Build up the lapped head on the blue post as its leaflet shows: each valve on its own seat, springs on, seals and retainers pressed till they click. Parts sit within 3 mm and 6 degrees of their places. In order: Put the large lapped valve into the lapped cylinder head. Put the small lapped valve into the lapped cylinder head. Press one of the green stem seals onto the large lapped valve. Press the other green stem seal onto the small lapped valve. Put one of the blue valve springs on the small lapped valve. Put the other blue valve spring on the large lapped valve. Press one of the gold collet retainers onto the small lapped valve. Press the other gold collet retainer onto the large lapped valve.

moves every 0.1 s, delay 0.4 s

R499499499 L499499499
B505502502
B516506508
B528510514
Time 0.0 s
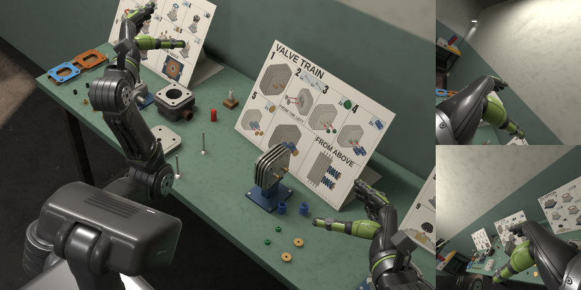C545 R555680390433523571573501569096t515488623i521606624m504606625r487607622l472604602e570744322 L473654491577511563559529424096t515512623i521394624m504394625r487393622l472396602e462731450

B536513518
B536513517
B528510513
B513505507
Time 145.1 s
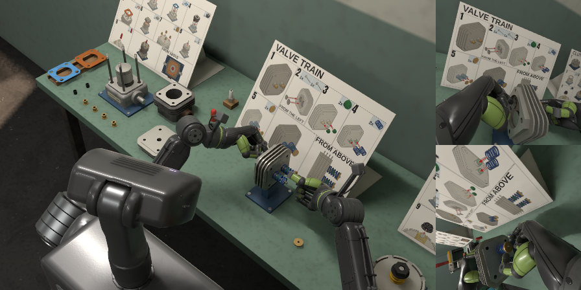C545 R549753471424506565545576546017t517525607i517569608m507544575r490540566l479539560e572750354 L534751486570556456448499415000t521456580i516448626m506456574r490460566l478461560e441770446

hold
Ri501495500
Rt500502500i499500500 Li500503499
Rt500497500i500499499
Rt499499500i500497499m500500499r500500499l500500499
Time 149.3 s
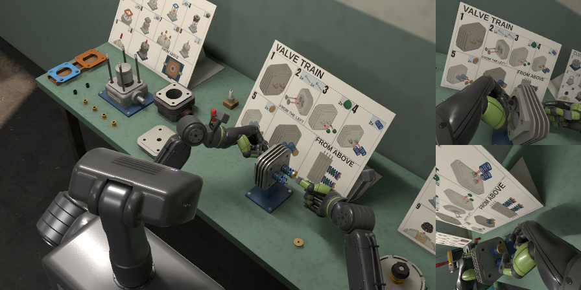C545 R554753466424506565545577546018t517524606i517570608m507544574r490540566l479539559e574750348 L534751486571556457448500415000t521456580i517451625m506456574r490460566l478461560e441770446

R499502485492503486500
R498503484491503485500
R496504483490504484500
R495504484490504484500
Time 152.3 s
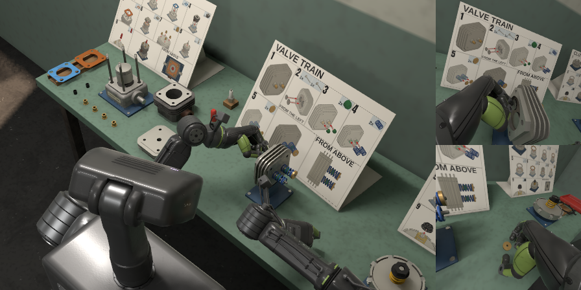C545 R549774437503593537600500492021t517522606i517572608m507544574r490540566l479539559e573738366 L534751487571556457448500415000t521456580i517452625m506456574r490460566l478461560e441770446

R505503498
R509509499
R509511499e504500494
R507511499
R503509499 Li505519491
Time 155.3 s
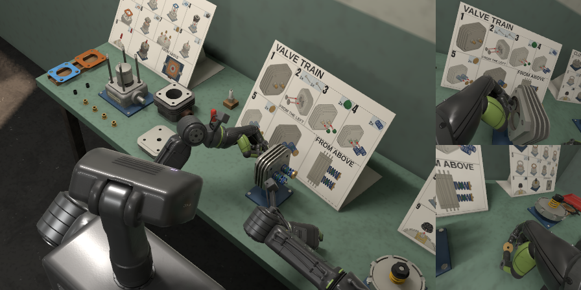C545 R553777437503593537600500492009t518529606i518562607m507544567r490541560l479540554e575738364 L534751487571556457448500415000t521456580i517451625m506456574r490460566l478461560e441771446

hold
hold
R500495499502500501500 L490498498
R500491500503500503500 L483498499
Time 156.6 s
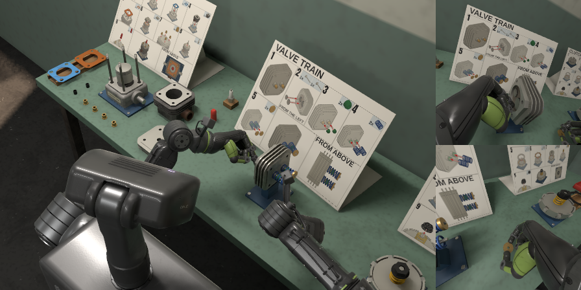C545 R552769439486586548598519493009t517529606i518563608m507544567r490541560l479541554e578738357 L526751482571556456448500415000t521456580i518458622m506456574r490460566l478461560e434773444

R500491506510500515500e501506485
R500492507511499515500e500508485 Li499498501
R500492507511499515500
R499492507511500515500
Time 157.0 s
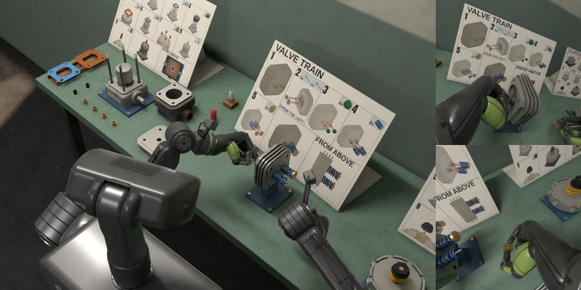C545 R552764443466570562590544500009t517529606i518563608m507544567r490541560l479541554e580740349 L527751480570556456447499415000t521456580i518453624m506456574r490460566l478461560e435773443

R499493507511500515500
R499494507510499515500
R498494508510499515500
R498494508511500515500
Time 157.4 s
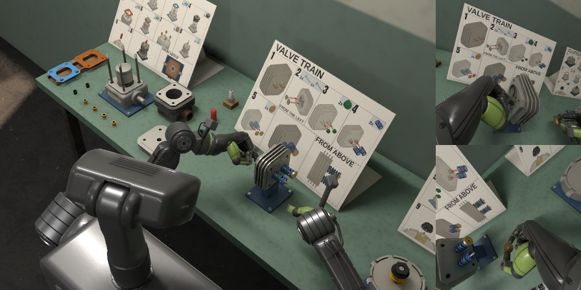C545 R551761447453553571579560507009t517529606i518563608m507544567r490541560l479541554e580743343 L527751480570556456447499415000t521456580i517452625m506456574r490460566l478461560e435773443

R498495508511500515500
R498495508511500515500
R497495508511500515500e493510496
R497496508510499515500
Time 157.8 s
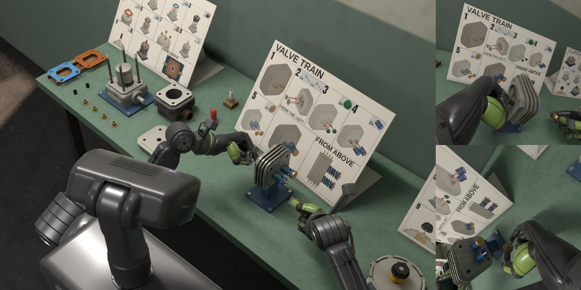C545 R550757451442527577562576520009t517529606i518563608m507544567r490541560l479541554e578748339 L527751480570556456447499415000t521456580i517452624m506456574r490460566l478461560e435773443

R497497508510499515500
R497497507510500515500
R497498507510500514500
R497498505508500510500
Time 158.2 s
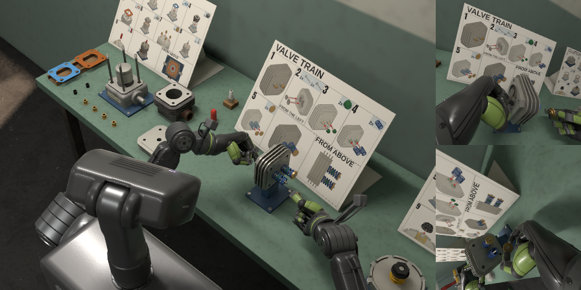C545 R549754455439501579544584533009t517529606i518563608m507544567r490541560l479541554e575753336 L527751480570556456447499415000t521456580i517452624m506456574r490460566l478461560e435773443

R498499503505500507500
R499499501
R500499500501500501500
hold
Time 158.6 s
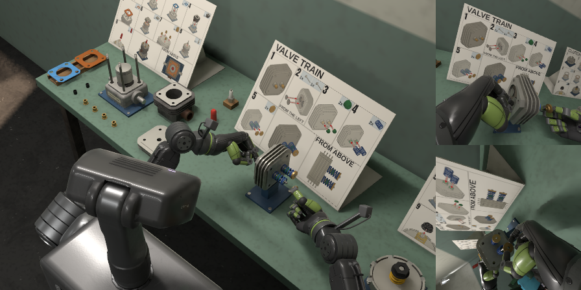C545 R548752459441476577525585546009t517529606i518563608m507544567r490541560l479541554e570759336 L527751480570556456447499415000t521456580i517452624m506456574r490460566l478461560e435773443

Li500498500
hold
hold
Li499496501
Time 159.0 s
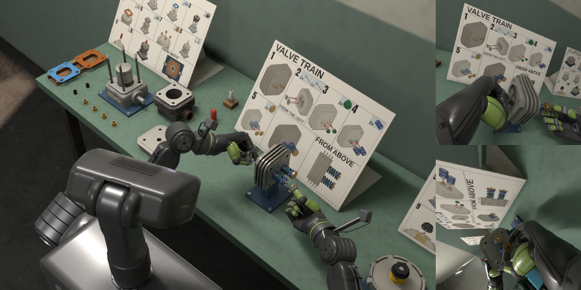C545 R548752460443469576519585550009t517529606i518563608m507544567r490541560l479541554e569761337 L527751480570556456447499415000t521456580i517452624m506456574r490460566l478461560e435773443

R500499499 Li499497501
hold
Li499497501
R500499499
hold
R498499501 Li500499500
R494499506499499500500
R492498508
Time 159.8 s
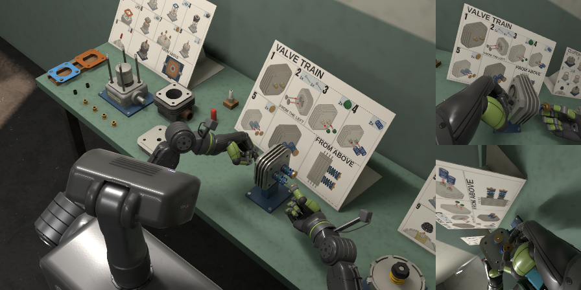C545 R548752460443469576519585550009t517529606i518563608m507544567r490541560l479541554e569761337 L527751480570556456447500415000t521456580i517451625m506456574r490460566l478461560e435773443

R492498506 Li499497501
R494499504 Li499496501
R495499504 Li499498501
R496499503 Li500501499
R498499501 Li500503499
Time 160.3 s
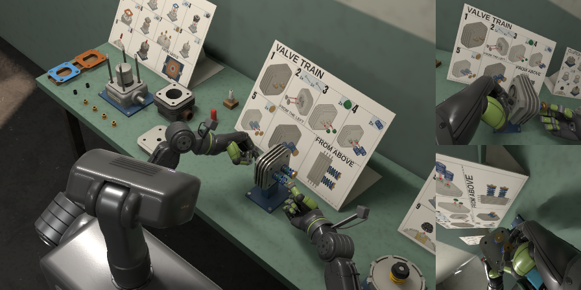C545 R546752463442469575519585549009t517529606i518563608m507544567r490541560l479541554e568761340 L527751480570556456447500415000t521456580i517450625m506456574r490460566l478461560e435773443

hold
Li501504499
Li501505499
Ri500499500
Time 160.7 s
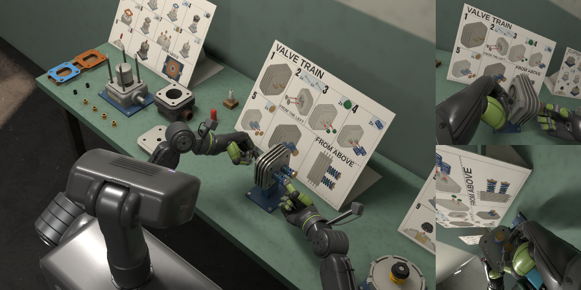C545 R544752465442469575519585549009t517529606i518562608m507544567r490541560l479541554e567761342 L527751480570556456447500415000t521456580i516448626m506456574r490460566l478461560e435773443

Rt500501500i500500501
Rt500498500i500502500 Li501506498
Rt499495500i499505500 Li501506498
Rt499493501i499507500m500500502r500500502l500499501 Li501506498
Rt500497500m500500504
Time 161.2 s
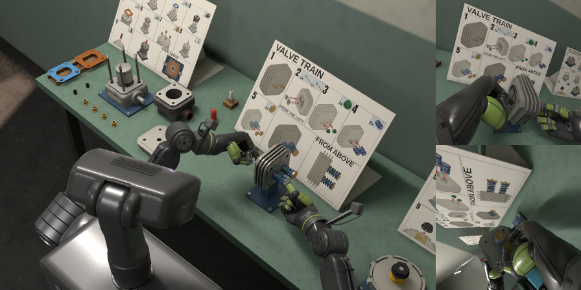C545 R544752465442469576519585549009t517529607i518562607m507544567r490541560l479541554e567761342 L527751480570556456448499415000t521456580i517450625m506456574r490460566l478461560e435773443

Rm500500505r500500503l500500503
Rm500500504 Li500502499
R500499498499499499500m500500503r500500502l500500503
R501499498498497497500r500500502
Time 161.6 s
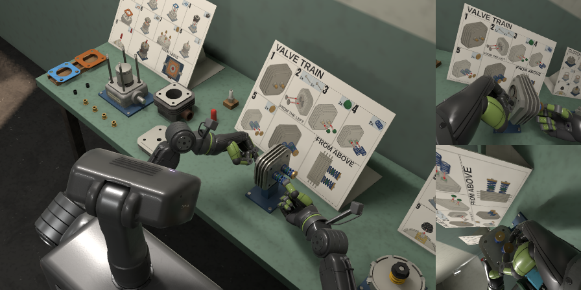C545 R544752465442469576519585549014t517526607i517565607m507544567r490541560l479541554e567761342 L527751480570556456448499415000t521456580i517453624m506456574r490460566l478461560e435773443

R501498498497497495500r500500502
R501498498496497495500
R500498497496497495500r500499501l501499501 Li499498501
R501498498496496495500r500499501
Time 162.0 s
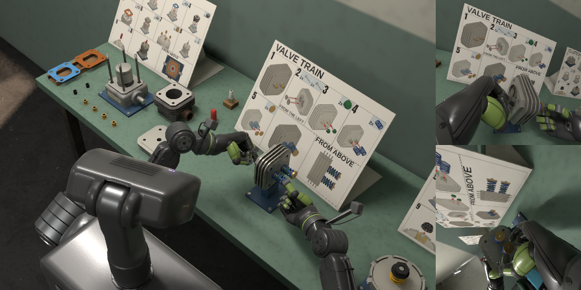C545 R543752465442470575519585549018t517524607i517569608m507544573r490541563l478540557e567761342 L527751480570556456447499415000t521456580i518455623m506456574r490460566l478461560e435773443

R500498498496496495500 Li500499500
R501498498497497495500 Li500499500
R501499498497497495500 L501499498
R501498498496497495500
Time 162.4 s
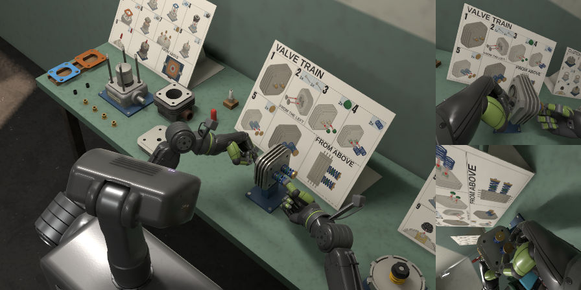C545 R544752464436478574523586545018t517524607i517569608m507544574r490541565l478540559e570758343 L527751480570556456447499415000t521456580i518455623m506456574r490460566l478461560e435773443

R501498498496496495500
R501498498496496495500 Li499498501
R501498498496497495500
R501498498496497495500 Li499497501
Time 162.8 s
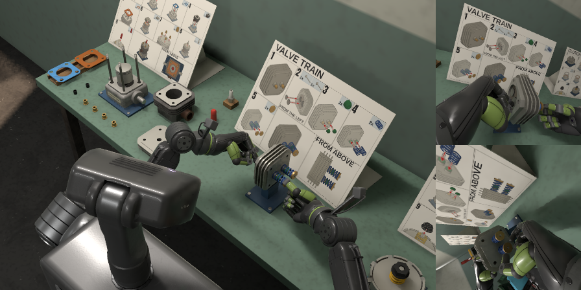C545 R544752464431487571527587542018t517524607i517569608m507544574r490540566l479539559e572754345 L527751480570556456447499415000t521457580i518455623m506456574r490460566l478461560e435773443

R500499498496497495500 Li499496501
R500498498497497495500 Li499496501
R501498498498498497500
R501498499499499499500 Li499495501
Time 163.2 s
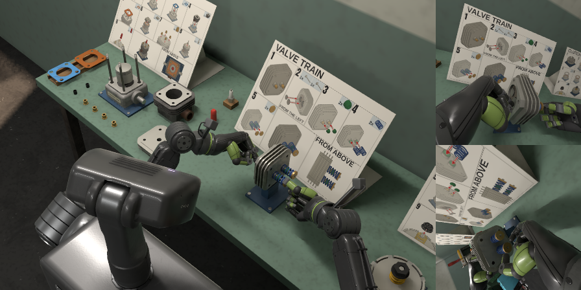C545 R544752464427497568531587538018t517524607i517569608m507544574r490540566l479539559e574751347 L527751480570556456447499415000t521456580i518455624m506456574r490460566l478461560e435773443

R500499499
hold
Rt501505500i501495500 Li499494502
hold
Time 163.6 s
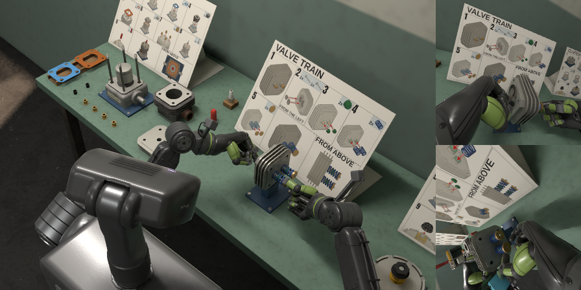C545 R544752463424505565535587535018t517524607i517569608m507544574r490540566l479539559e576748349 L527751480570556456447499415000t521456580i518454624m506456574r490460566l478461560e435773443

Ri500495500 Li499494502
Ri500495500
Rt500502499i501495500
Rt500502500i501495500 Li500499500
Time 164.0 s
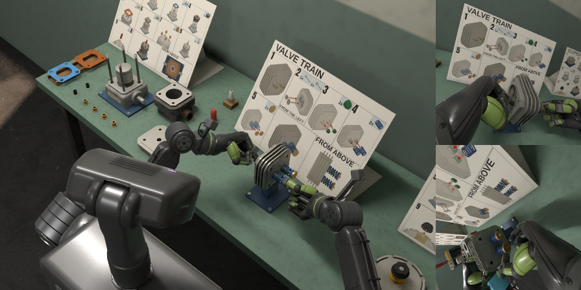C545 R544752463424505565535587535016t517525607i517568608m507544574r490540566l479539559e576748349 L527751480570556456447500415000t521456580i517453624m506456574r490460566l478461560e435773443

Rt500503500i501495500 Li500500499
Rt500504500i500497500 Li500499500
Rt500504500
Rt500504500 Li500501500
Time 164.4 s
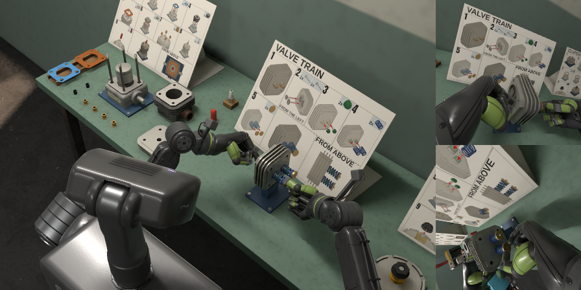C545 R544752463424505565535587535007t518530606i518561608m507544574r490540566l479539559e576748349 L527751480570556456447500415000t521456580i517449626m506456574r490460566l478461560e435773443

Rt500503500 Li500502499
Rt500499499i500499499
Rt500502498i501496498m500500499r500500499l500500499 Li500503499
Rt500500499i500499500m499500500r500500501l500500501
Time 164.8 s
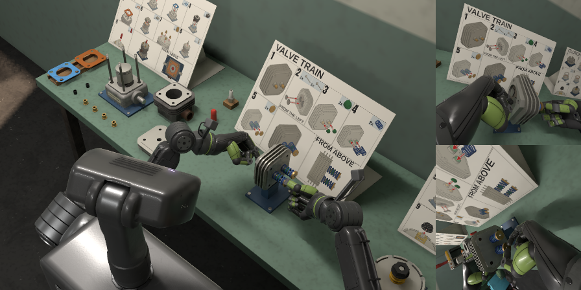C545 R544752463424505565535587535002t518534606i519557608m507544574r490540566l479539559e576748349 L527751480570556456447500415000t521456580i517448625m506456574r490460566l478461560e435773443

Rt500503499i500497499m500500499r500500499l500500499 Li500504499
Rt500501501i500502501m500500501r500500501l500500501
Rt500501500i500499500m500499500r500500499l500500499
R499500499t500500501i500502501m500500501r500500501l500500501 L503500496i501504499
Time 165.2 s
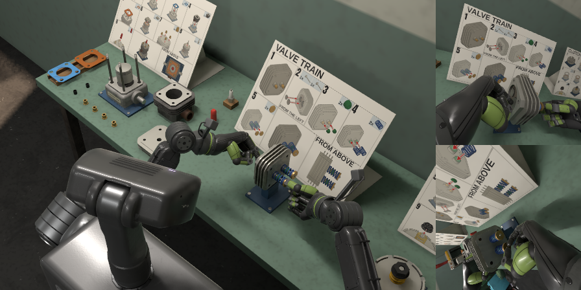C545 R545752463424505565535587535000t518535606i519556607m507544574r490540566l479539559e576748349 L527751480570556456448500415000t521456580i517449625m506456574r490460566l478461560e435773443

R498500501 L505501494i501505499
R497500503 L507502491i501505499
R495499504 L509502490i501505498
R492499505t500500501i499502502
R490499507500499500500
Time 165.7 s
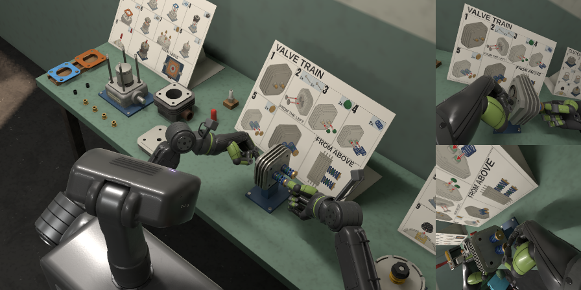C545 R544753463424505565535587535000t518537606i519556607m507543574r490540566l478539559e576748349 L528751480571556457448500415000t521456580i517451625m506456574r490460566l478461560e435773443

R488499508t500501501i499501502r500500499l501500499 Li501506498
R486499509t501504499i500498500m500500497r500500497l501500497e497498512
R486499509t502507498i501496499
Rm500500497r500500497l501500497 L509502488i501504498
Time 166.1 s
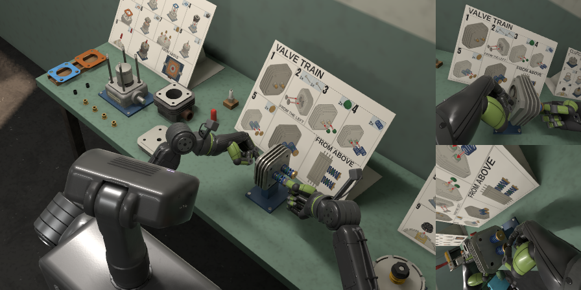C545 R544753464425505566536587534000t517537605i519555606m507544574r490540566l478539560e575748350 L528751480571556458449500414000t521456580i517451625m506456574r490460566l478461560e436773443

Rt502507499m500500497r500500497l501500497
R488499507m500500497r500500497 Li500503499
R491499504
R495498501m500500497r500500497l500500498 L508501489i500502499
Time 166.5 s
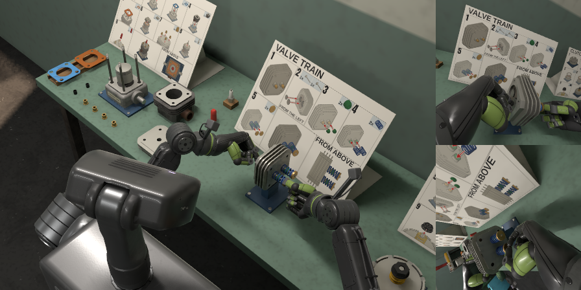C545 R544753465425506566536587534000t517537604i520554604m507544571r490540564l479539557e575747351 L528751480571557458449500414000t521456580i517452624m506456574r490460566l478461560e436773443

R498498498 L504500493
R501498496m500500497r500501497l500501498 L499498496i501503499
Ri500496499m500500497 L498498497i501503499
Rt501505498i500497500m500500497r500501498l500501498 Li500503499
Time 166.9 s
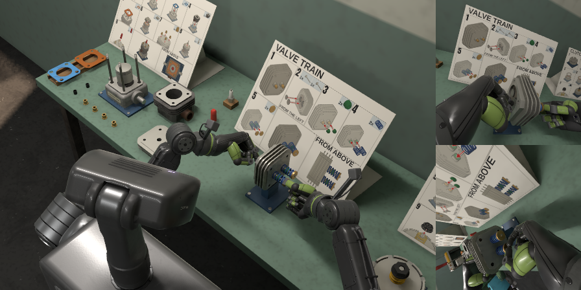C545 R544753464425506566536587534000t517537604i520554604m507544568r490540561l479539555e575747350 L528751480571556458449500414000t521456580i517452624m506456574r490460566l478461560e436774443

R501499498t500498501i499505503m500500506r500499505l500499504 Li500501500
Ri499505503 Li500501500
hold
Rr500500502l500500502 Li500499500
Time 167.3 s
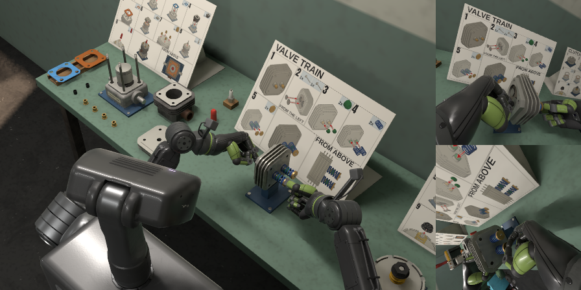C545 R544753464424505565536587535000t517539605i520552605m507544565r491541558l479540552e576747350 L527751480570556456448500415000t521456580i518454624m506456574r490460566l478461560e435773443

Rt500488500i499512500m499500502r500500502l500500502
Rt499487502i498513500
Rm500500502r500500502l500500502 Li500501500
Rt500496500m500500502 Li500501500
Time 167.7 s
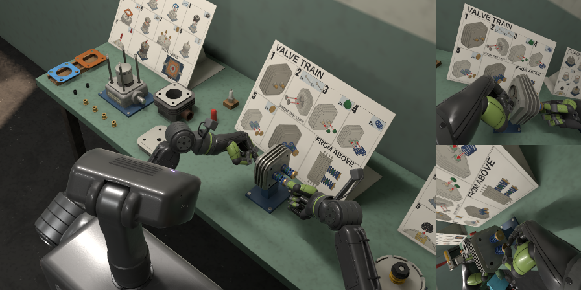C545 R544753464424506565536587534000t517537606i519556608m507544571r491540562l479539556e576747349 L527751480570556456448500415000t521456580i518455624m506456574r490460566l478461560e435773443

hold
Rr499501501 Li500498501
R499499500
R497498501 Li499497501
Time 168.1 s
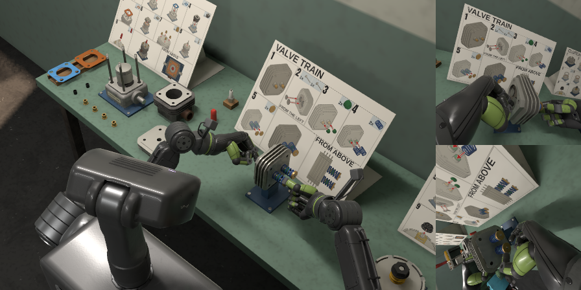C545 R544753463424505565536587534016t517525608i517569608m506544573r491540565l479539559e576747349 L527751480570556456447500415000t521456580i518454624m506456574r490460566l478461560e435773443

R495498502
R495499503 Li499497501
R496499503
hold
Li499498501
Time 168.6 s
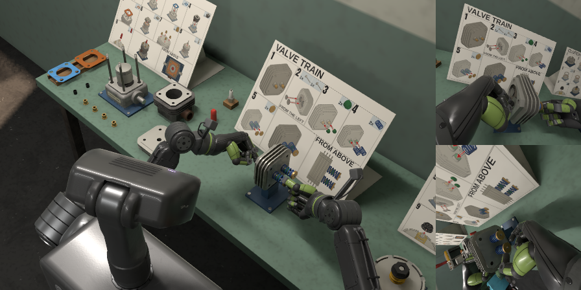C545 R544753464424505565536587534017t517525607i517569608m506544574r490540566l478539559e576747350 L527751480570556456447500415000t521456580i518454624m506456574r490460566l478461560e435773443

Rt500505500i500495500
hold
Ri500495500
Ri501495500
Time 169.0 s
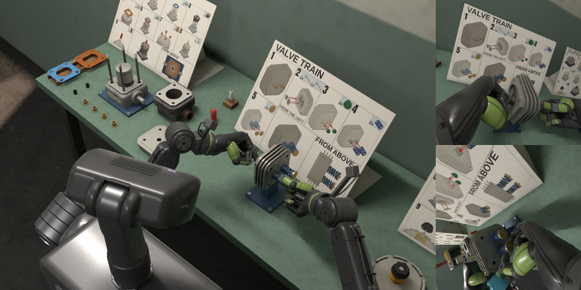C545 R542752465424505565536587534017t517525607i517569608m506544574r490540566l478539559e575747351 L527751480570556456447500415000t521456580i517452624m506456574r490460566l478461560e435773443

Rt500498499i500498499
R499499499t500500499i501497498m500500499r500500499l501500499
Rt501504498i501495497m500500497r500500497l501500497 Li499497501
hold
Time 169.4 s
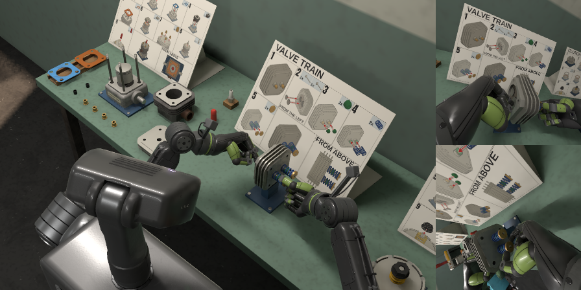C545 R542752465424505565536587534010t517529607i517565608m506544574r490540566l478539559e575747351 L527751480570556456447499415000t521456580i517452624m506456574r490460566l478461560e435773443

R500498498t501506498i501493498m500500497r500500497
R502498497m500500497r500500497l501501498
R503499496m500500497l501501498
Rt500505498i501493497m500500497r500500497l500501498 Li500499500
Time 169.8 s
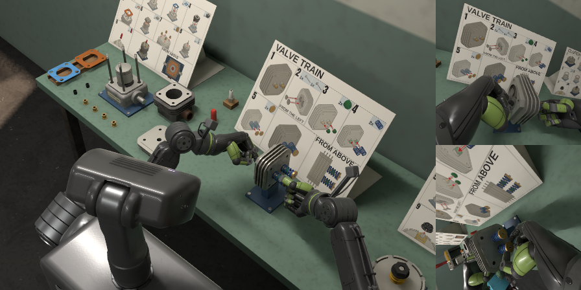C545 R542753465424505565536587534009t518529606i518563607m506544572r490540564l479539557e575747351 L527751480570556456447499415000t521456580i517452625m506456574r490460566l478461560e435773443

R502499497t500504498i501495497
Rt500501499i500498499m500500501r500500501l500500501 Li500501500
Rt500499500i500501500 Li499497501
Rt500496500i500503500 Li499498501
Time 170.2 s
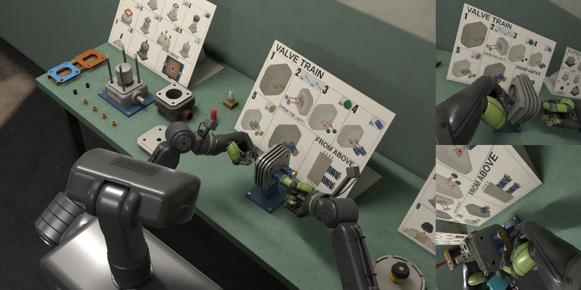C545 R542753465424505565536587535009t518530606i518563608m506544568r490540561l479540555e575747351 L527751480570556456447499415000t521456580i517451625m506456574r490460566l478461560e435773443

Rt500494500i500505500 Li500501500
Rt499494500i499505499m500500503r500500502l500500502
Rt499498500m500500504 Li501504499
Rm500500504r500500502
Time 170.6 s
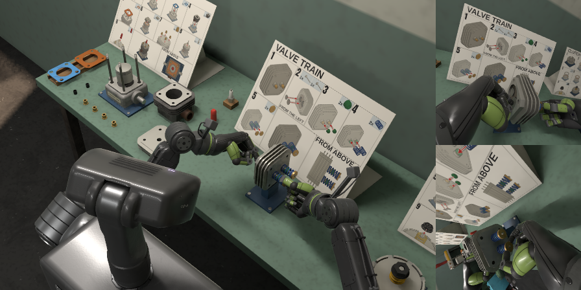C545 R543752465424505565536587535010t518529607i518565609m506544568r490540561l479540555e575747351 L527751480570556456447499415000t521456580i517449625m506456574r490460566l478461560e435773443

R500498498m500500503r500500502l500500502 Li501505498
R505498493i500499500r500500502
R510498489r500500502 Li500505498
R511499487 Li500504499
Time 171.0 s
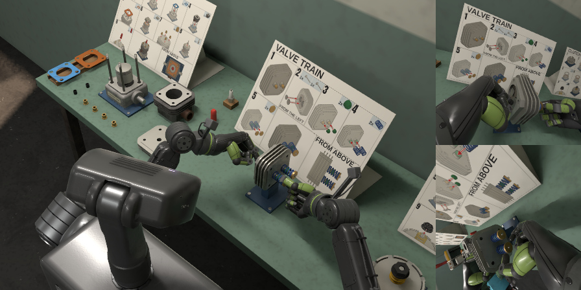C545 R543753465424505565536587534019t517523607i517570608m506544571r490540563l478540557e575747351 L527751480570556456447499415000t521456580i517449625m506456574r490460566l478461560e435773443

R510499489l501499501 Li500503499
R506499493 Li501504499
Li500503499
hold
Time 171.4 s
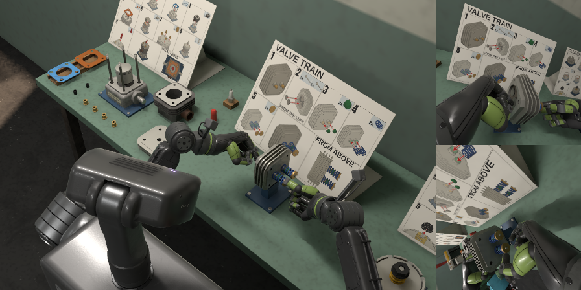C545 R546752462424505565536587534017t517524607i517569608m506543574r490540566l478540559e576747348 L527751480570556456448499415000t521456580i517452624m506456574r490460566l478461560e435773443

R499499499 Li500502499
R500498498t499495500i499506500 L499498499
R506495493t498487507i498514508 L494498504
R514490486t498486509 L487498511i500501500
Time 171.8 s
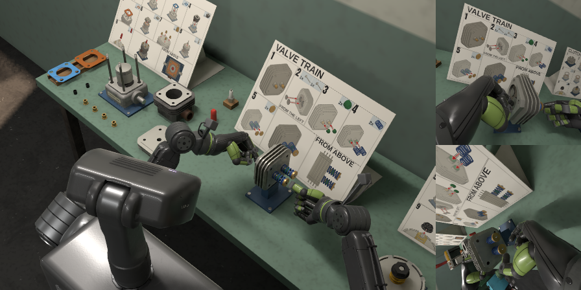C545 R548752460424505565536587534017t517524606i517569608m506543574r490540566l479539560e577747346 L527751480570556456448499415000t521456580i517453624m506456574r490460566l478461560e435773443

R518481482i499509506 L484494514i500499500
R519474481t499496503i500503502 L484489514
R516476483t499499501 L483481516i499496501
R511483486t501500500 L482476517
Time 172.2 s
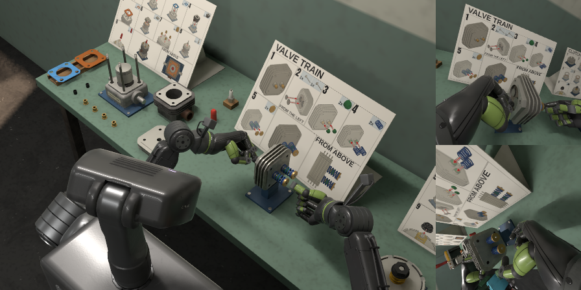C545 R549752459424505565536587534026t516519608i516576610m506544574r490540566l479539560e577747345 L527751481570556456447500415000t521456580i518456623m506456574r490460566l478461560e434773444

R505491492t501500500 L484477515
L488484511
L493492506
hold
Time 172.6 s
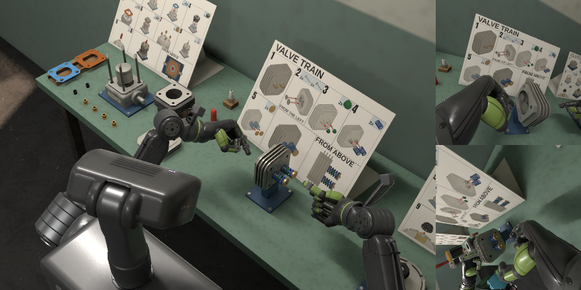C545 R557742451424505565536587534040t514509616i515584616m506544574r490540566l479539560e581742338 L519745488570556456447500415000t521456580i517453624m506456574r490460566l478461560e431770448

hold
R500499499
hold
hold
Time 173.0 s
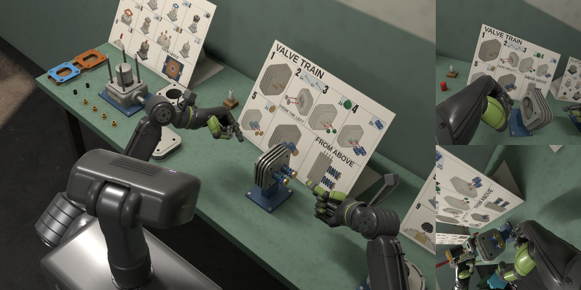C545 R558741450424505565536587534040t515509616i515584616m506544574r490540566l479539560e582741337 L515740492570556456447500415000t521456580i517452624m506456574r490460566l478461560e430766453

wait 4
L500498499
hold
hold
hold
L499499499
hold
hold
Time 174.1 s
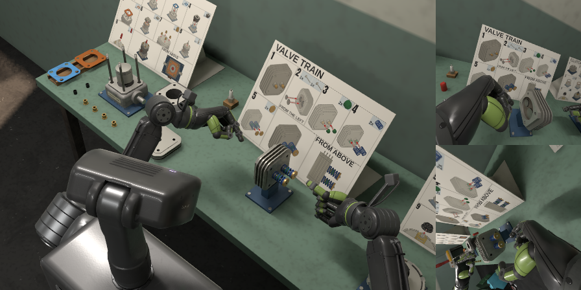C545 R558741450424505565536587534040t515509616i515584616m506544574r490540566l479539560e582741337 L515740492570556456447500415000t521456580i517452624m506456574r490460566l478461560e430766453

hold
hold
hold
hold
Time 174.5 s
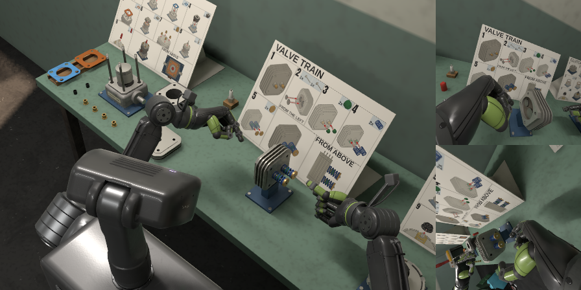C545 R558741450424505565536587534040t515509616i515584616m506544574r490540566l479539560e582741337 L515740492570556456447500415000t521456580i517452624m506456574r490460566l478461560e430766453

done
